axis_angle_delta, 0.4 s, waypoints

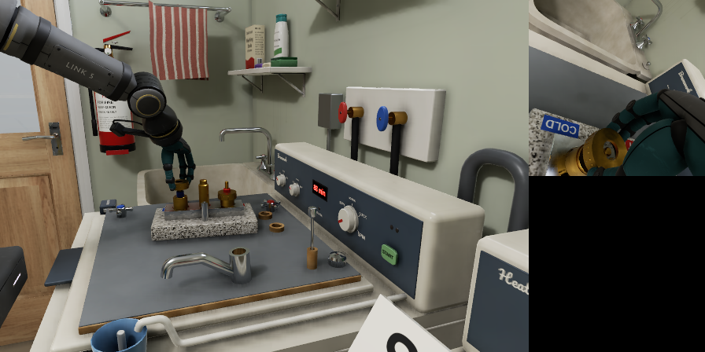R 486 170 123, 1 0 -100, 62 78 0, 34, tips 13 15 104, 20 62 105, 6 62 105. Base. Camera 414 -615 335, 31 92 -25, 95 -32 0

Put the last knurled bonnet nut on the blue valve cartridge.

position: 0.0 0.0 -1.5; rotation: 0.12 0.02 -0.99 0.8; gripper: 2.0; thumb: 0.2 1.9 -0.5; index: -0.1 -0.9 -0.2; middle: 0.0 -1.0 -0.3
base: 0.0 0.0 0.0
